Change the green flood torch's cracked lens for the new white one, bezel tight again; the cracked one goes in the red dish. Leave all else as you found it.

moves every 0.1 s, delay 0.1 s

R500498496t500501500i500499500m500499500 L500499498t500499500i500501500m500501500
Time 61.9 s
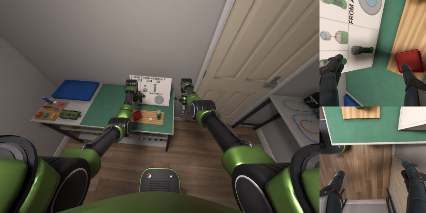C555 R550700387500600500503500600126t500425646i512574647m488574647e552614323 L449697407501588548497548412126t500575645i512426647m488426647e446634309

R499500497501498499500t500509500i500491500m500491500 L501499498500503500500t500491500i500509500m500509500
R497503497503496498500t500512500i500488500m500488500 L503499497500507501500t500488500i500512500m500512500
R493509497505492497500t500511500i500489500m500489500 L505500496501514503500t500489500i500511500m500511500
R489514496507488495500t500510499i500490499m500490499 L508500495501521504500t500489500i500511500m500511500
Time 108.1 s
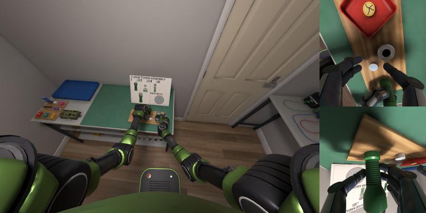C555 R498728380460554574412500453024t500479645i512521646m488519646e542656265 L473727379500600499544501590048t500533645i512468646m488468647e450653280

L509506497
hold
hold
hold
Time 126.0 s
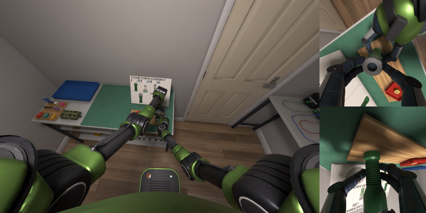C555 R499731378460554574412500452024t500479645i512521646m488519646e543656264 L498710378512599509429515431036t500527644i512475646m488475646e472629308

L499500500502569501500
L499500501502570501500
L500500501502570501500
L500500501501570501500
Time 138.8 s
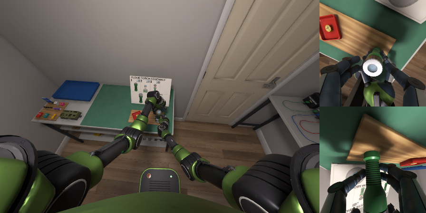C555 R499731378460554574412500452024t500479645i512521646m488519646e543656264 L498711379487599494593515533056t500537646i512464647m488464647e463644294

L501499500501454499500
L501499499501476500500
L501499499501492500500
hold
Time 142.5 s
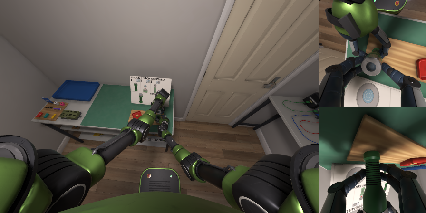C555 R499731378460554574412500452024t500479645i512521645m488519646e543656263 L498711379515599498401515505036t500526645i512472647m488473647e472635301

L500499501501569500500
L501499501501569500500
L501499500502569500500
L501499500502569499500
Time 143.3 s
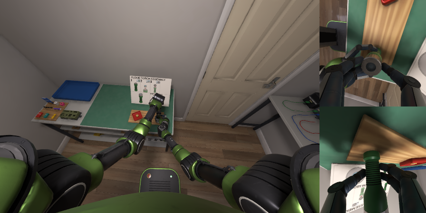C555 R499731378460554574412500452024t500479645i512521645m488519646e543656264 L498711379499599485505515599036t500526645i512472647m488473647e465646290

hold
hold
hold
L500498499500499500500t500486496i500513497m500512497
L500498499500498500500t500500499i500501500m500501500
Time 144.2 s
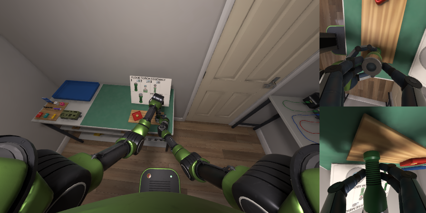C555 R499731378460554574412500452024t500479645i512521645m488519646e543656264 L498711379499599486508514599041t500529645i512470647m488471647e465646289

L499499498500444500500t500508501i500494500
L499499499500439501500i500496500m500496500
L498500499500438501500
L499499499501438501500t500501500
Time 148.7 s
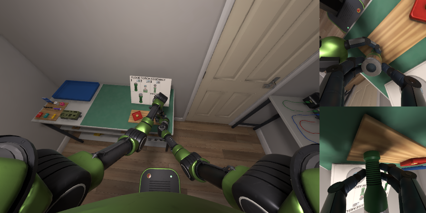C555 R499731378460554574412500453024t500479644i512521646m488520646e542656264 L498712379508599488445514582036t500526644i512474646m488473646e468643292

L500500499501505500500
L500500499500505500500
L500500499500505500500
L500500499500505500500
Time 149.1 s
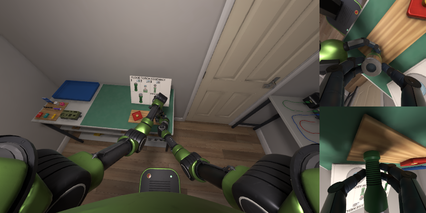C555 R499731378461554574412500453024t500480644i512521646m488520646e542656264 L498712379507599488450514586036t500526644i512474646m488473646e467644292

L500500499500505500500
L500500499500505499500
L500500499500505499500
L500500499500505500500
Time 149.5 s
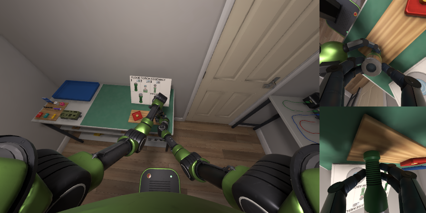C555 R499731378461554574412500453024t500480644i512521646m488520646e542656264 L498712379506599487455514588036t500526644i512474646m488473646e467644292

L500500499500505500500
L500500499500508500500
L500500499501510500500
L500500499501512500500
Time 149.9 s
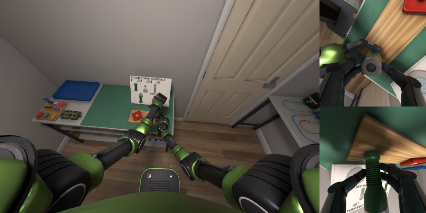C555 R499731378461554574412500453024t500480644i512522646m488520646e542656264 L498712379505599487460514591036t500526644i512474646m488473646e467644291

L500500499500513500500
R500499499500500500500 L500499499500497500500
hold
hold
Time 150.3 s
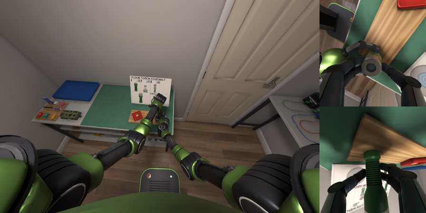C555 R499731378461554574412500453024t500480644i512522646m488519646e542656264 L498712379504599486469514594036t500526644i512474646m488473646e466645291

hold
hold
Rt500512496i500488496m500490496 L499499499500499500500t500487496i500512497m500512497
Rt500501500i500499500m500499500 L499498499500498500500t500500499i500501500m500501500
R501499498t500499500i500501500m500501500 L499497499t500501500i500499500m500499500
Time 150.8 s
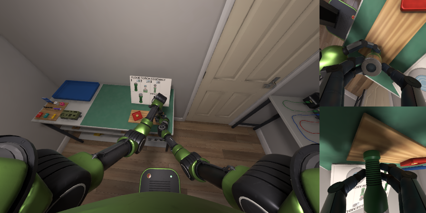C555 R499731378460555574412500453024t500480644i512522646m488519646e542656264 L498712379505599487463514592036t500526644i512474646m488473646e467645291

R501499497t500497500i500502500m500502500 L499495499t500502500i500497500m500497500
R503499494t500497500i500503500m500503500 L500493499t500503500i500496500m500496500
R504498491t500492500i500508500m500509500 L500490499t500508501i500491500m500492500
R506496486t500483500i500516500m500520499 L500486499t500517501i500484500m500483500
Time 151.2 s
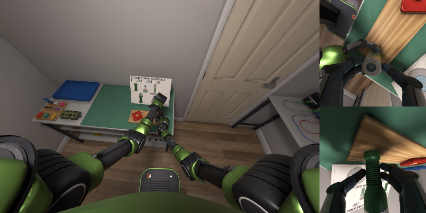C555 R499731377461555574412500453030t500476645i512525646m488522646e543656263 L498710379505599487462514591042t500529644i512470647m488469647e467645291

R508494483t500479500i500519500m500525499 L500482498500501500500m500486500
R511492478m500517500 L499477495
R513488475t500491500 L497473492
R515484471 L495469487t500502500m500499500
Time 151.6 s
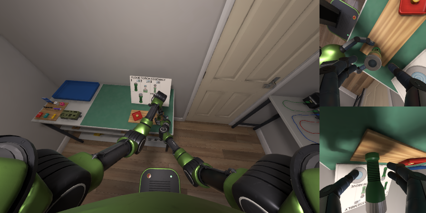C555 R502729372461555574412500453069t500457645i512542646m488544646e547658257 L498705379505599487462514592072t500545645i512456647m488455647e466645290

R515480470 L494467484
R515479470 L494467481
R514479472m500499500 L494469481
R511482477 L494474485
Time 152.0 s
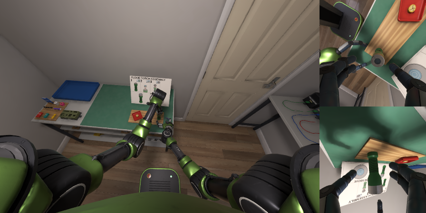C555 R507723363461555574412500453075t500454645i512545646m488546646e554660244 L496694374505599487463514592075t500546645i512455647m488454647e465648286

R509486483 L495481488
R505492490 L497488493
hold
hold
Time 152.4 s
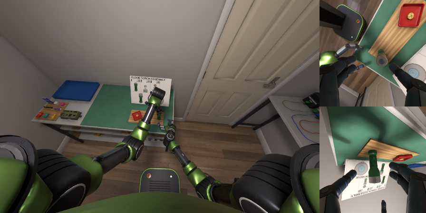C555 R510718357461555574412500453074t500454645i512545646m488545646e559660237 L494687370505599487463514592075t500546645i512455647m488454647e464649284

hold
hold
hold
hold
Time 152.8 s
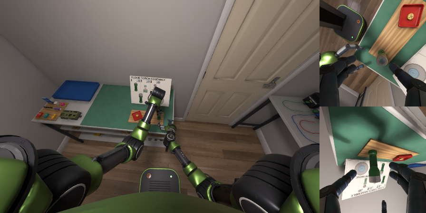C555 R510718356461554574412500453074t500454645i512545646m488545646e559660236 L494687370505599487463514592075t500546645i512455647m488454647e464649284

hold
hold
hold
hold
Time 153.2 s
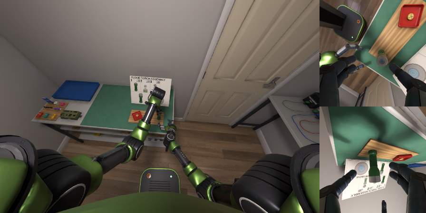C555 R510718356461554574412500453074t500454645i512545646m488545646e559660236 L494687370505599487463514592075t500546645i512455647m488454647e464649284

hold
hold
hold
hold
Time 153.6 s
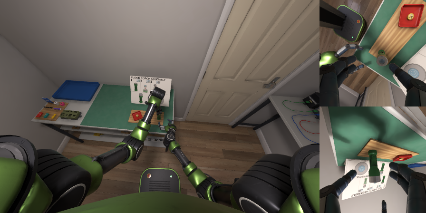C555 R510718356461554574412500453074t500454645i512545646m488545646e559660236 L494687370505599487463514592075t500546645i512455647m488454647e464649284

done
